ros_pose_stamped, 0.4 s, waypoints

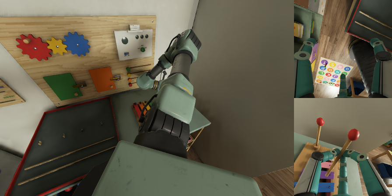R -1 -655 186, -83 -41 -37, -44 90 0, 4, tips 0 -17 146, 6 3 146, -5 3 146. L 577 117 291, 0 0 -100, 0 -100 0, 142, tips 0 82 147, 71 -41 147, -71 -41 147. Base. Head -75 41. Camera 47 -83 591, 20 -72 -66, -96 -27 0
right_pose: {position: {x: -0.0009, y: -0.6547, z: 0.1864}, orientation: {x: 0.188, y: -0.807, z: 0.128, w: 0.545}}
right_gripper: {position: 0.0036}
right_thumb: {thumb_x: 0.0000, thumb_y: -0.0168, thumb_z: 0.1461}
right_index: {index_x: 0.0060, index_y: 0.0034, index_z: 0.1455}
right_middle: {middle_x: -0.0046, middle_y: 0.0032, middle_z: 0.1464}
left_pose: {position: {x: 0.5774, y: 0.1168, z: 0.2907}, orientation: {x: -1.000, y: 0.000, z: 0.001, w: 0.001}}
left_gripper: {position: 0.1421}
left_thumb: {thumb_x: 0.0000, thumb_y: 0.0820, thumb_z: 0.1466}
left_index: {index_x: 0.0711, index_y: -0.0410, index_z: 0.1465}
left_middle: {middle_x: -0.0711, middle_y: -0.0410, middle_z: 0.1465}
base: {forward: 0.0000, left: 0.0000, turn_left: 0.000}
head: {pan: -1.301, tilt: 0.723}

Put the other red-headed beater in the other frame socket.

right_pose: {position: {x: -0.0834, y: -0.6962, z: 0.1894}, orientation: {x: 0.145, y: -0.712, z: 0.145, w: 0.672}}
right_gripper: {position: 0.0059}
right_thumb: {thumb_x: 0.0000, thumb_y: -0.0014, thumb_z: 0.1387}
right_index: {index_x: -0.0122, index_y: -0.0070, index_z: 0.1326}
right_middle: {middle_x: 0.0154, middle_y: -0.0084, middle_z: 0.1313}
left_pose: {position: {x: 0.5775, y: 0.1169, z: 0.2907}, orientation: {x: -1.000, y: 0.000, z: 0.001, w: 0.001}}
base: {forward: 0.0001, left: 0.0001, turn_left: 0.000}
head: {pan: -1.299, tilt: 0.724}
